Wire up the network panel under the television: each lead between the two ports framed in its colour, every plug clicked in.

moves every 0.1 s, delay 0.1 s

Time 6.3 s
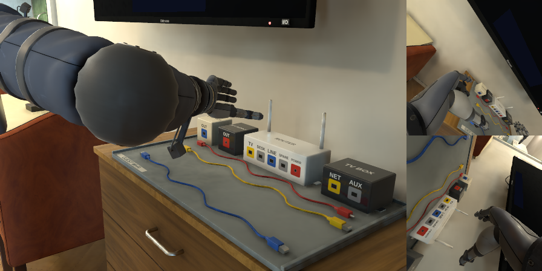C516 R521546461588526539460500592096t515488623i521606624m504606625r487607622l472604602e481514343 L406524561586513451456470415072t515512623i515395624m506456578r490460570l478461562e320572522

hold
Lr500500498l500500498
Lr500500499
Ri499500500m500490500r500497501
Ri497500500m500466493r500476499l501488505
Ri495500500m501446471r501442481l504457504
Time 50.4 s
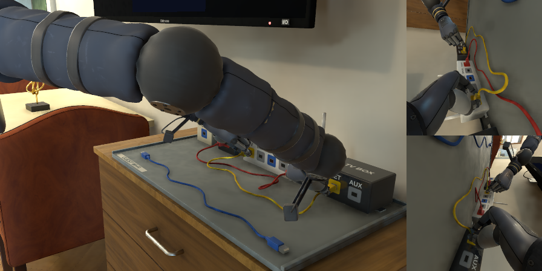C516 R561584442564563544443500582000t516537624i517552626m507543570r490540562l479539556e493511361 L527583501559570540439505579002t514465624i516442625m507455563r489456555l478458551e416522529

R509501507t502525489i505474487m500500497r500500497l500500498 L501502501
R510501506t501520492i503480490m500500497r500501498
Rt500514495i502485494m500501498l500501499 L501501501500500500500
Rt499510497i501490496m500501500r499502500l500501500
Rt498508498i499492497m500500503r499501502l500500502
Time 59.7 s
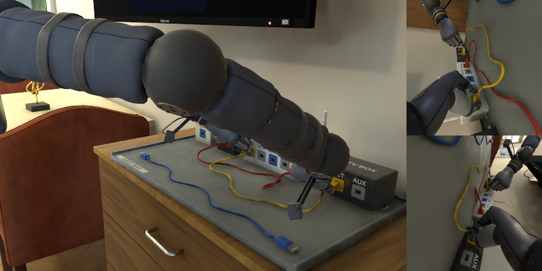C516 R563584444565562544443500582000t515537625i517552626m507545563r490543556l478542551e494512363 L528583502559570540439505579009t514470625i515438625m507455563r489456555l478458551e416522530

Lt501503500i500496500m500502505r500501504
Lt501504500i500495500m499501508r501502506l501502506
Li499496500r500500504l500500503
L500499500m500500504r500499503l500500503
L500498500m500500502r500500502
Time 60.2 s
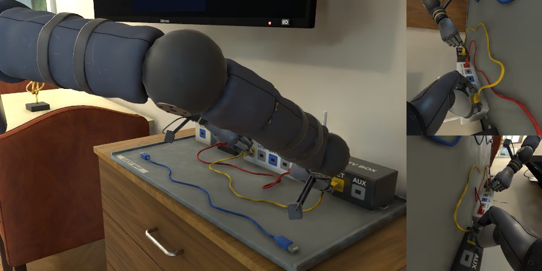C516 R563584444565562544443500582000t515537625i517552626m507545563r490543556l478542551e494512363 L528583502559570540439505579015t515474625i515432625m506457571r490458562l478460556e416522530

L497490497m500500502r500500502l500500502
L494481492
L491475483500502501500m500499502r500501501l501500501
L489474473499503502500t500495500i500503500r500502502l501501501
L488479463499504503500t500494500i500504500
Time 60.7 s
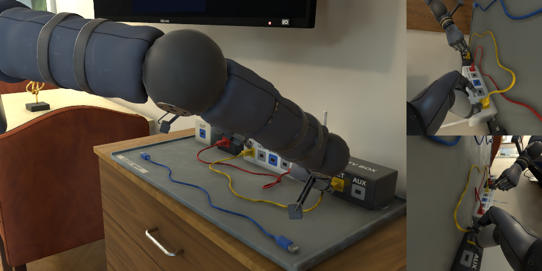C516 R563584444565562544443500582000t515537625i517552626m507545563r490543556l478542551e494512363 L525575497559570539441505580015t515474625i515432625m506457574r490459565l478460559e415518532

L487487455499505504500i500504500
L488495451499506504500t500495500i500504500
L489502451499505504500t500495500i501504500e510509484
L491508452499505504500t500495500i501505500e508525481
L492513453499505504500t500495500i501505500e506536477
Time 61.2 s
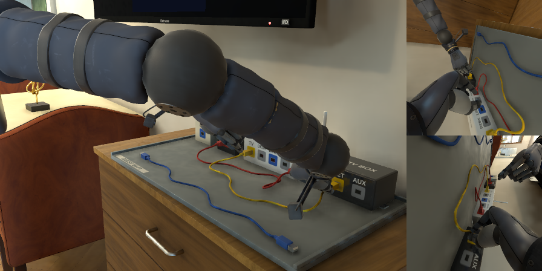C516 R563584444565562544443500582000t515537625i517552626m507545563r490543556l478542551e494512363 L518571471557575533448502585003t515466625i516439625m506456574r490460566l478461559e419516528

L493518455499505504500t500495500i500504500e504539473
L494522457500505503500t500495500i500505500e505529472
L496524464500503502500t500495500i500505500
L498523472500502501500i501505500
L500520482t500496499i501503499
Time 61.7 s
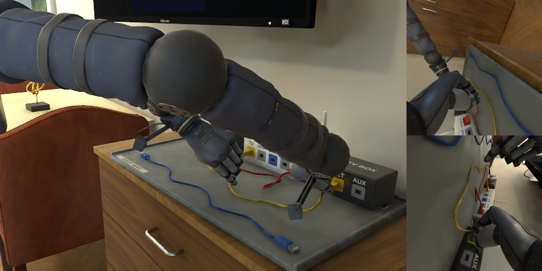C516 R563584444565562544443500582000t515537625i517552626m507545563r490543556l478542551e494512363 L514582449555579528455500589000t515459625i516445626m506456574r490460566l478461559e422532514

L501516490t501485495i502514495m500500498r500499498l500500499e498515487
L500511495t502482493i503517493m500500497r500500497l501500497e496515491
L500507497t500492497i501508497m500500497r500500497l501499497e497511494
L500506499t500496498i500503498m500500497r500500497
R500500501 L500508501t500497498i499502499m500500497r500500497l500500498
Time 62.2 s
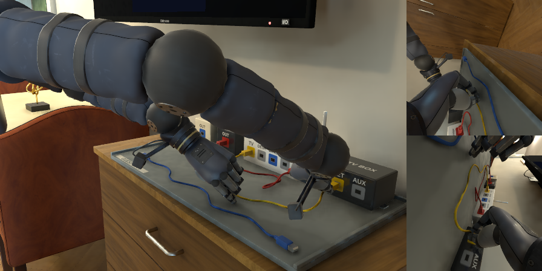C516 R563584444565562544443500582000t515537625i517552626m507545563r490543556l478542551e494512363 L514589444555579527455500590000t515458625i518448625m506456571r490460563l479460556e421539507

L500510503m500500497r500499497l500500498
R501501501 L500513503
L500516504
L500517504r500499500
L500518505t500495498
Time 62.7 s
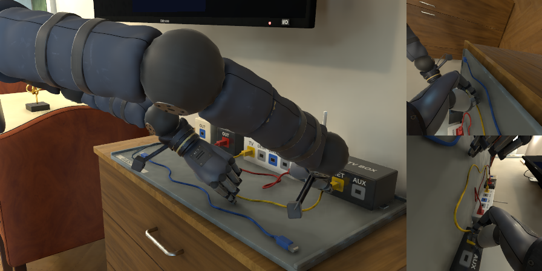C516 R563583444565562544443500582000t515537625i517552626m507545563r490543556l478542551e494512363 L514589444557578527456502590000t515460624i517449625m506456568r490459560l479460554e420540507

Lt502483493i503511495r500500501l500500501
Lt503471487i505523488r500500499l501500500
Lt505466483i506528483m500500498r500499498l500499498
L499518505t505467483m500500497r500499497
Li506528484m500500497l500499498
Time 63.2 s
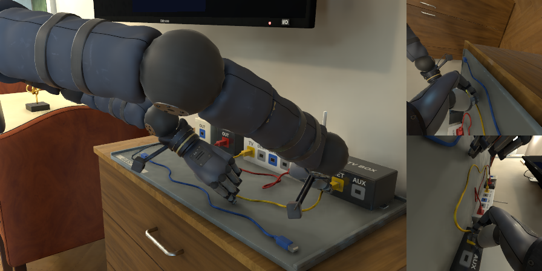C516 R563583444565562544443500582000t515537625i517552626m507545563r490543556l478542551e494512363 L514589444558577526456502590000t512456623i517450624m506456567r490458559l478459553e420540507

R503503501 Lm500499497r499499498l500499498
R505504501 Lt508468484
Lt508470484i506527484m500499498r500499498
Lt507478489i505519490m500499497r500499498l500499498
R504502502 Lt505487494i503511495r500499498
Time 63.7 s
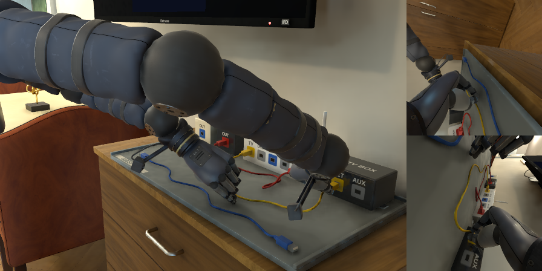C516 R563584444565562544443500582000t515537625i517552626m507545563r490543556l478542551e494513364 L514589444558577527456502590000t510455623i517450624m506455563r490457556l478458551e420540507

Lt504496498i502502500m500499497r500499498l500499498
Lt503499499i501498501m500500501r499500500l500501500
Li500498501m500501504r500501502l501502502
R504501502500498500500 Lm500502505r500502504l501502504
R504501503500496500500 L499518504m500501505r500502504l501501504
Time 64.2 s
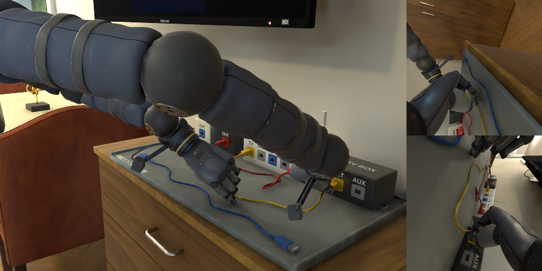C516 R563584444565562544443500582000t515537625i517552626m507545563r490543556l478542551e494513364 L514589444558577527456502590000t513460624i517449625m506455563r490457556l478459551e420540507

R506500505 L499518503m500501503r500501503l501501503
R509500507 L498518501t501497498m500500502
R511500509501499500500e504498513 L498518500m500500501r500500501
R511500510e505499514 L497519499m500500501
R512499510e504501512
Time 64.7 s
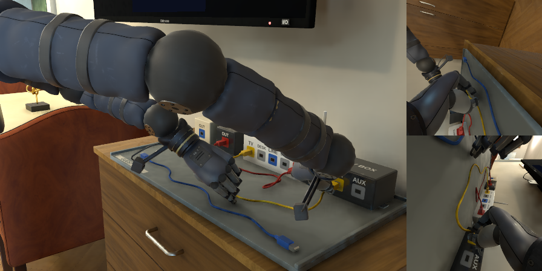C516 R564584445563562547440500580000t516537625i517552626m507545563r490543556l478542551e495513367 L514589444558577528456501590000t513460623i517449625m506456567r490459560l479460554e420541506

R512499509e503501510 L496518498i502497501
R511500508e502502508
R510500507
R508501505 L497518498
R505502502 L497518500i502499500
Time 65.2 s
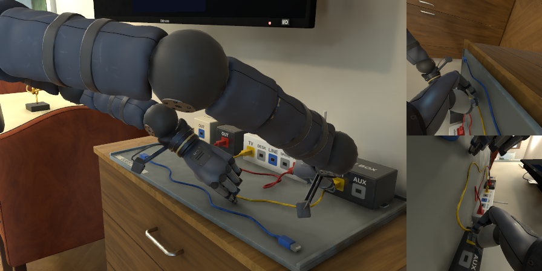C516 R565584446563562547440500580000t516537625i517552626m507545563r490543556l478542551e496513368 L515589444558576528455501589000t513460622i517448625m506456568r490459560l479460554e420541506

R503502501 L497518502
R501502500500500500500 L498518503
R501502500 Lt501497500
hold
hold
hold
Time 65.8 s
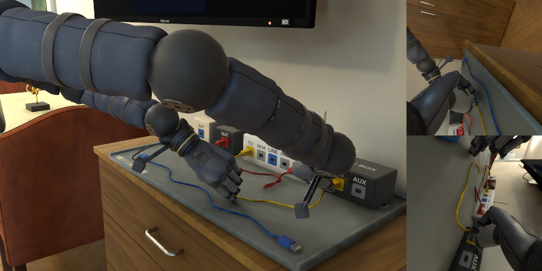C516 R565584446563562547440500580000t515537625i517552626m507545563r490543556l478542551e495513367 L515589444558577527456502590000t513459623i517448624m506456568r490459560l479460554e420540507

R502502500
hold
R501502500 Li501499501
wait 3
R502502500
hold
R502502499
hold
hold
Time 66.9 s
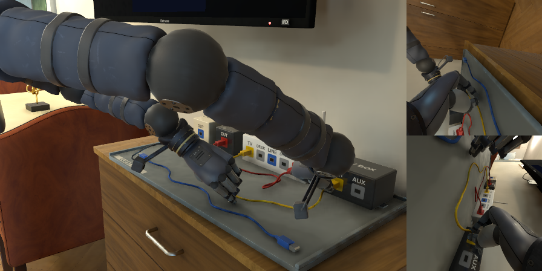C516 R564584446563562547440500580000t515537625i517552626m507545563r490543556l478542551e495512366 L514589444558577526456502590000t513459623i517449624m506456568r490459560l479460554e420540506

hold
Rt504536482i507466481 L500514504
Rt503527488i505475488m500499502r500499502l500499501 L500510503
Rt501509496i501495496m500500506r500498507l501498505 L500506502
R502501500t500496499i499508499m500498508r500498505l500499505 L501503501
Rt500493499i499510499m500499508r500499503l501498507 L501501500
R499499500t500495501i500506500m500499504r500500502 L500498500t501498499i501498501l500500501
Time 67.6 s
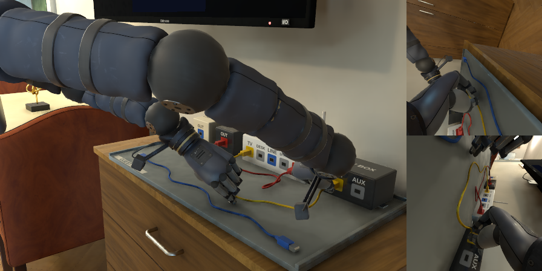C516 R565584445563562547440500580000t515537624i516556625m507544569r490541561l478540555e495512366 L514589444556578527456500590000t513459623i518448625m506456568r490459560l479460554e421540507

R496494497500502500500t500490500i499510500m499500502r500500502 L498491502t501503500i501494502m500500502r500500502l500500502
R494490494500504500500t500493500i499507500m499500501r500500502l500500501 L496484505500498500500t501512501i499488502m500501504r500501504
R492489493500508501500t500495500i499505500r500500502 L493482508500493500500t501518501i498484501m500500506r500501505l500500502
R491489492501512501500m500500501r500500502 L490484510501488500500i497488499r500501503l500500502
R489490490501516501500r500500502 L487486514501484499500t500507500i498494499r500500502
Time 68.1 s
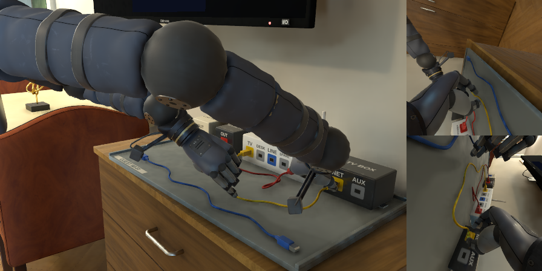C516 R563580443565562543445500584015t515526624i515568625m506543574r490540564l479539560e493509361 L513583446554579530451500587008t514469624i517436627m506457572r490460564l478460556e421538509

R488492488500517502500 L485486518501482499500i499499499l500500502
R487492486501517502500 L481488521501481499500r500500501
R486493485501517501500 L479490524502481499500t500499500
R486494484500517501500 L476492527502481499500i499500500l501501501e493503512
R486494483501517502500 L475493529502481500500
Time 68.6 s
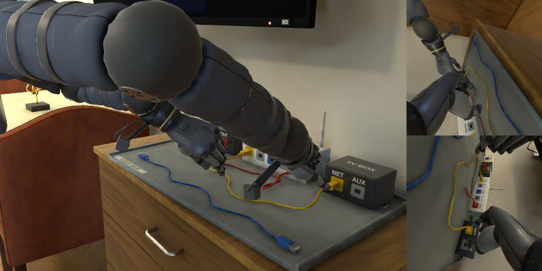C516 R556576436574563522474497596015t515525624i515568625m506543574r490540566l479539560e486505348 L504576457542577547426500567018t514476624i516431626m506456574r490460566l478460559e417541514

R486496482501518502500 L474495531501481500500t501499500
R485498482500518501500 L473496532501481500500
R485499481500517501500 L472497534502481500500
R486499481500517502500e488507487 L471499534502481500500
R487500481500517502500e490508489 L472500534502481500500e489504512
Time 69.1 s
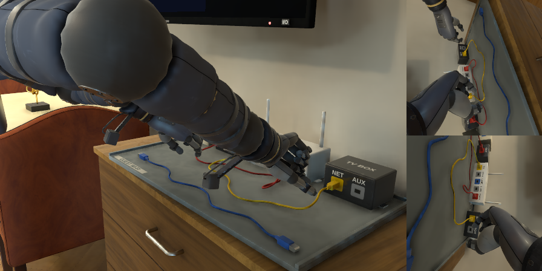C516 R548574425576565498507496600015t515525624i515568625m506543574r490540566l479539560e479504340 L489573475524576561407500537017t515475624i515431626m507456574r490460566l479461560e411544522

R487501482500517501500 L472501533502481500500e488503512
R487502482501517501500 L473503532502481500500e488505510
R488502483501518501500 L474505532502481500500e488507509
R489503484500518501500 L476504530502481500500e489506507
R490504487500516501500 L478505527502482500500e490506505
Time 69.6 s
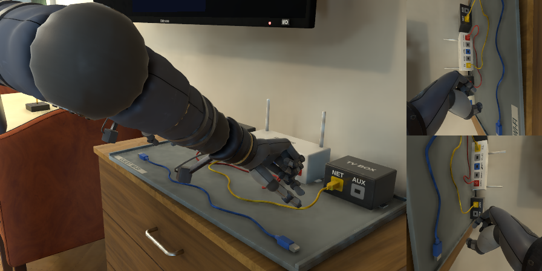C516 R541574414569568475539495592015t515525624i515568625m506543574r490540566l479539560e475506336 L474574493502574567400501502017t515475624i515431626m507456574r490460566l479461560e405547528

R493504490500513501500 L484505520501486500500
R496503493500510501500 L490503513501490500500
R497502495500508501500 L493502509501492500500e497507497
R497503495500507501500 L496502506500493499500e485536477
R496504495500509501500 L493504510501490500500e474556457
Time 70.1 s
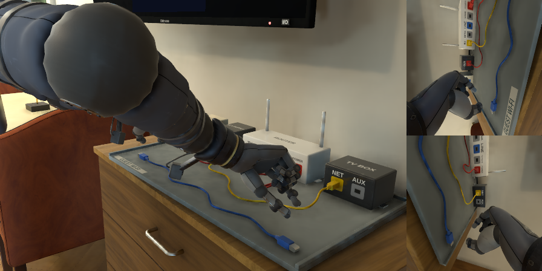C516 R537576409560569460559495581015t515525624i515568625m506543574r490540566l479539560e477506338 L465575504486573567403502477017t515475624i515431626m507456574r490460566l479461560e401551530

R496505494500513501500 L487507516502484501500e475551450
R496506494500515501500 L488508516502483500500e483534456
R498506497501515501500 L493508511502485500500e492520464
R500505499501512501500 L497506506502487500500e498511472
R500504499500508501500 L499504503501491499500e501506480
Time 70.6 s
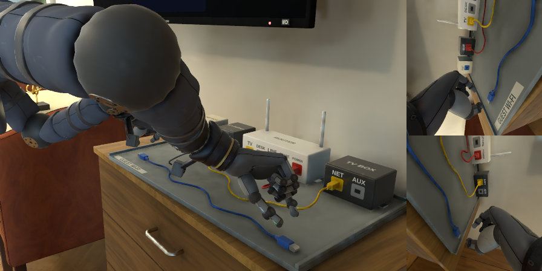C516 R534579405548571448576496565015t515525624i515568625m506543574r490540566l479539560e483506344 L460579510469572562412503453017t515475624i515431626m507456574r490460566l479461560e390572508

R500503499500506501500 L500503501501494499500e501503488
L500502500501497500500
R500500501500501500500
hold
hold
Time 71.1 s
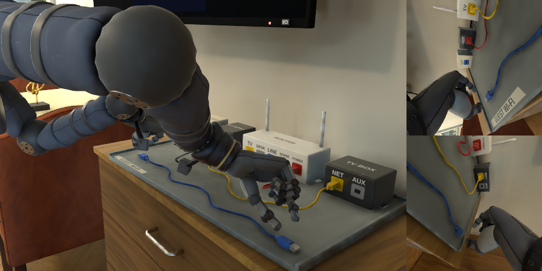C516 R534580405542572444582496557015t515525624i515568625m506543574r490540566l479539560e485506347 L460580511463572559417503444017t515475624i515431626m507456574r490460566l479461560e391574502

hold
hold
R499500500
R498499500
R498498500
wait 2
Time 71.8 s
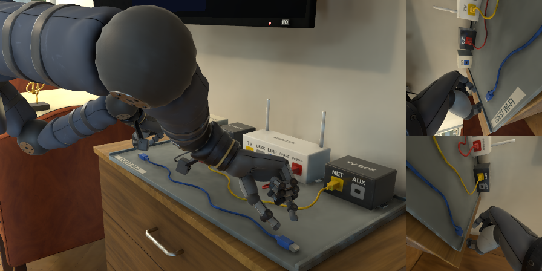C516 R534580405542571444582496557015t515525624i515568625m506543574r490540566l479539560e485506347 L460580511463572559417504444017t515475624i515431626m507456574r490460566l479461560e391574502

R500507500 L500507500500499500500e499500502
R500514500 L500515500e498499507
R500517500 L500518500e498498510
R500517500t500502500i500498500 L500517500t500498500i500502500e498498510
R500513500t501508499i501494499m500500499 L500513500t500497500i500504499e499498508
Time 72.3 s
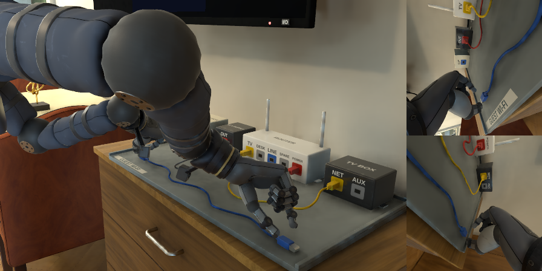C516 R534585405542571444582496557015t515525624i515568625m506543574r490540566l479539560e487507349 L460585511463572559417504444017t515475624i515431626m507456574r490460566l479461560e390573504

R499509500t500503500i500498500m500501500 L499509500t501489498i502512497m500500497r500500497l500500498e500498506
R500505500t500504500i500497500m500500501 L500505500t500497500i500504500m500501500r500500499l501500500e500499503
R500503500t499503501m500500501 L500503500t500499501r500500501l500500501e500500501
Ri500497500 Lt500500501i499499501l500500501
Rt500505500i500497501 Lt500499501i500503501
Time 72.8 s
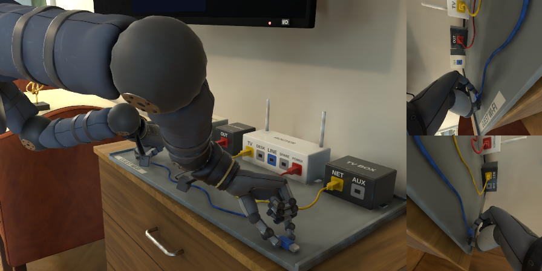C516 R534589405542571444582496557007t515531624i516564625m506543575r490540566l479539560e488509351 L460589510463572559417504444006t515468623i515437625m507457574r490460565l479461559e390572507

Rt500506499i500497500 Lt501498500i501504500
Rt500506499i500495500 Lt501497500i501505500
R500498501t501507498i501492498m500500499 L499500501t501496500i500502499
R499492502500498500500t502518493i503481493m500500497r500500497l501501498 L499494501500502500500t501498500i500505499
R498486504500494500500t504528487i506472486 L500487502500505500500t502488496i502515495m500499498r500500498l500500498
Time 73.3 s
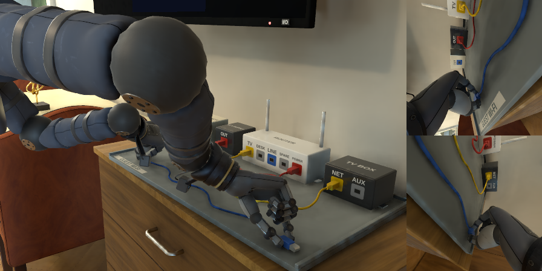C516 R534589405542571444582496557002t515535625i515561626m506543574r490540566l479539560e488509351 L460589510463572559417504444004t514467624i516439626m507457574r490460566l479461560e390572507

R497483509500490500500t504530486i506471486m500500497r500500497l501500497 L501482503500510499500t502484494i504519493m500500497r500500497l501500497
R496482515500486500500t504530486i506471486m500500497r500500497l500500497 L502483504500514500500t501487495i502514495m500500497r500500497
R495484521500483500500m500500497 L504484506500516500500t501486496i502515495m500500497r500500497l501499497
R495486527500481500500m500500497r500500497l500500498 L506486509500517500500m500500497r500500497
R494489532500481500500m500500497r500501497l501501498 L508488511500517500500m500500497r500500497l500500498
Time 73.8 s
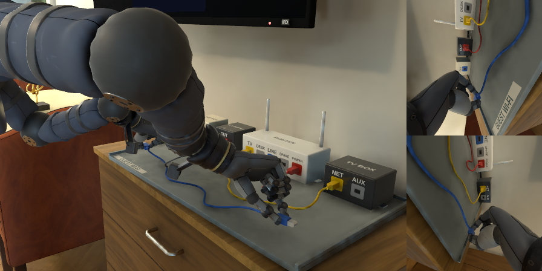C516 R533581412553571454568496573000t515536624i516560625m506544570r490540561l479540555e484507346 L462581512476572565408504461002t515466624i516441626m507457570r490460563l479461556e388571514

R493490536501481500500 L509491513500518500500t502485495i502514495m500500497r500500497l500500498
R493493540501481500500m500500497r500501497l500501498 L509493514500518500500
R493495541500481500500 L509494514499518499500t502484494i502516494m500500497r500499497l500499498
R493497542500481501500m500500497r500501498l500501498 L510496515499518499500t502486495i503514495m500500497l500499498e485490525
R494498542500481501500 L511498515500517500500t502484495i503516494m500500497
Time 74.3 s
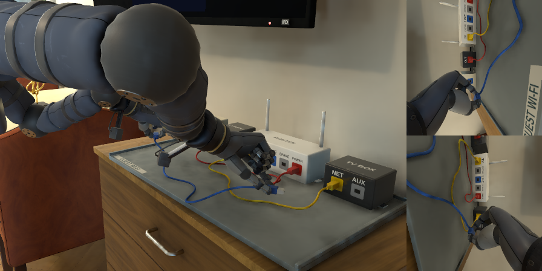C516 R530576433566571476538496593000t515536624i516560625m506544565r490541557l479541552e487506350 L468576519499572569400504494002t515466624i516442626m507456566r490460559l479460553e381568526

R495499541501481500500 L511500516500517500500t502481493i503519492m500499498r500499499l500499499
R495501539501481500500m500501499r499501499l500500499e511496520 L511502515500518500500t502484495i502516494l500499499
R496503537500481501500 L510503515500518499500t502481493i503518492r499499499
R498503536500481500500 L510503515499518499500t503478492i504521491r499499499
R499505533501481500500 L510504515499518500500t503475490i504524489
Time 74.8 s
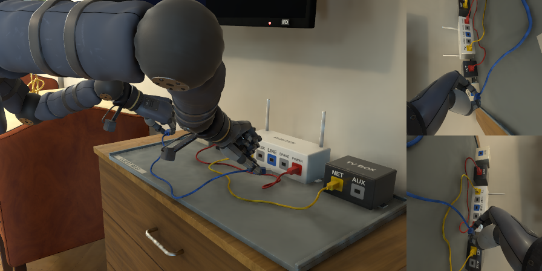C516 R528576456569572500503497600001t515536624i516560625m507545563r490542556l478542551e493504360 L475577527522572566404504527002t514466624i516442626m507455563r490458557l478458551e373562538

R500505530501481501500 L511506514500518500500t504472488i505527487r500499499
R501506526500481501500 L510506513500517500500t504470486i504529485
R503506523500481500500 L509506512500517500500t506471487
R505506520501481500500 L509506512500518499500t507471487
R506506517501482500500 L509507511499518499500t507474489i504527488
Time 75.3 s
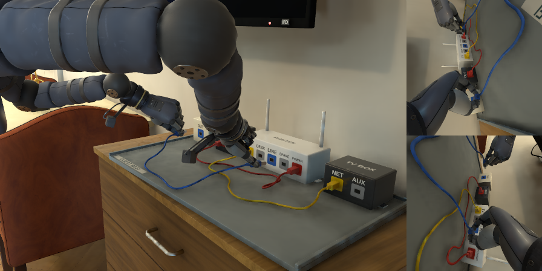C516 R529579473564572525468497595001t515536624i516560625m507545563r490543556l478542551e497503371 L481580534542572556418504557001t512465623i517442625m507455563r490457556l478458551e368554548

R507506513500483500500 L508506511499516500500t508471487i505529486
R507504511500484501500 L508505509500515500500
R507503508500487501500 L507503507500512500500t507474489i504527487
R506502506500491500500 L505502506499509500500t506482493i503519492m500499499
R506502505500495500500 L505501506t505487496i502514495
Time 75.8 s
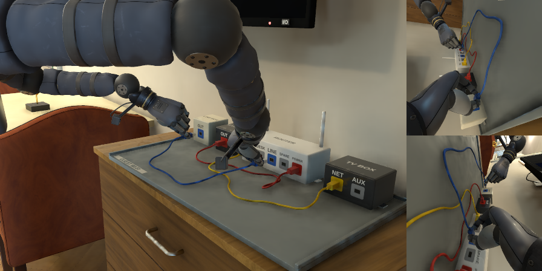C516 R533582480554573543441496580001t515536624i516560625m507545563r490543556l478542551e499501381 L487582539556572541437504578002t514465624i516442626m507455563r490457556l478458551e369543555

R506501505 L506501506i501514495r500499500
R504501504 L505501503t502486496e506495501
R503500503 L503500502e503496501
hold
hold
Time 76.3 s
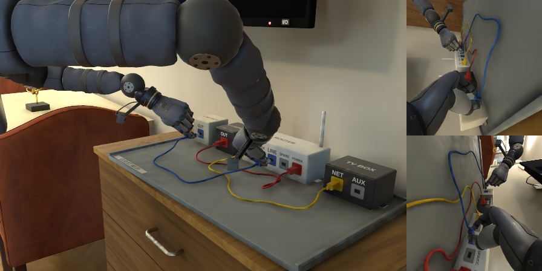C516 R535583483551573546437496578001t515536624i516560625m507545563r490543556l478542551e500502385 L490583541558572539440505580003t516466624i516442626m507454562r490457556l478458551e371540556

hold
hold
R502501500502500501500 L502500501502502502500
R503501501503500503500 L504499502503503504500
R504501501 L504498502502502503500
R503500502 L503499501
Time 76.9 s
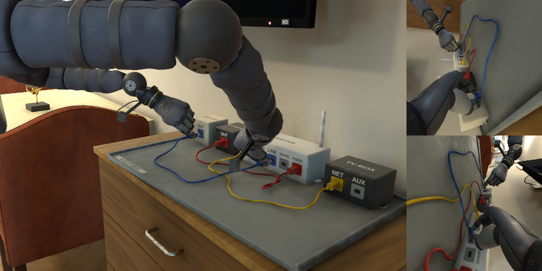C516 R536583483550572547437493578001t515536624i516560625m507545563r490543556l478542551e500504385 L490583542557573539442501582003t516466624i516442626m507454562r490457556l478458551e373539556

R502499502 L501500502
R501499502 L501500503
R502500502 L502500502
L502500501
Lt500485495
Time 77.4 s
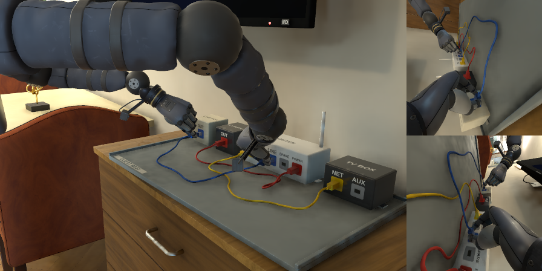C516 R537583484550573548437492578001t515536624i516560625m507545563r490543556l478542551e500504386 L491583542556573539443500582003t516466624i516441626m507454562r490457556l478458551e375538555

hold
hold
hold
R501500500
hold
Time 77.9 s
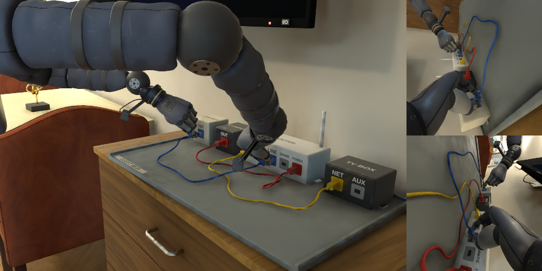C516 R537583484550573548437492578001t515536624i516560625m507545563r490543556l478542551e500504386 L492583543556573539443500582003t516466624i516441626m507454562r490457556l478458551e375538555

hold
R501500501
R502500501500499500500t505531485i506470485 L501500500
R506501503498497498500 L502501502501501501500
R510501506496495497500t504532484i506469484 L504501503502501501500t500484494i502515494
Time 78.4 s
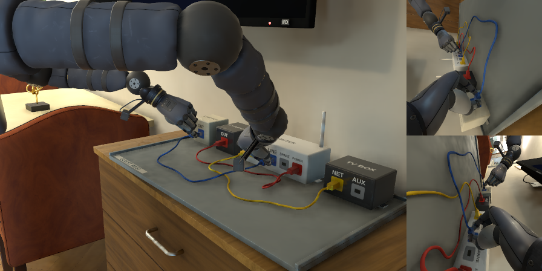C516 R538583484549573548437492577001t515537624i516560625m507545563r490543556l478542551e500504386 L492583543556573539443500582003t515466624i516441626m507454562r490457556l478458551e375538555

R511500507 L504501503502501501500
R510501506498498499500 L503502503t501481493i504519493
R510501505497496496500e500501508 Lt501478492i504522491
R510501504495494494500e500501508 Lt501480493i503521492
R509501504497497497500e500501507 Lt500478491i501522490
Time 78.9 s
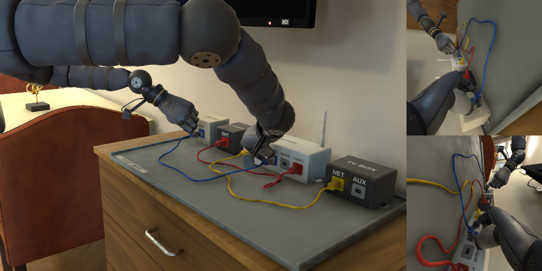C516 R540583486548573548431499572000t517537624i517560625m507545563r490543556l478542551e501503392 L493583543556572540444498583003t516465624i519441626m507454562r490457556l478458551e376537555

R508501504501502500500t501530486 Lt501475489i502525488
R505502503504506502500 L503501503502503502500t501482494i502518493
R503502502505508504500 L505501505504505503500t501482493i501519492
R501502501504507504500 L505501506t501478492i502522491
R500502501504506504500 L506500507501501501500t500475490i503525489
